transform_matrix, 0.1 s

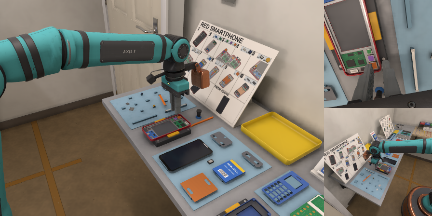R 736 -31 56, -2 -10 -99, 18 98 -10, 16. Camera 195 -590 594, 53 63 -57, 76 -65 0
matrix: -0.984 0.179 -0.016 0.736 0.180 0.979 -0.099 -0.031 -0.002 -0.100 -0.995 0.056; gripper: 0.016

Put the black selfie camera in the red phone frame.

matrix: -0.984 0.180 -0.013 0.741 0.180 0.981 -0.068 0.048 0.001 -0.069 -0.998 0.056
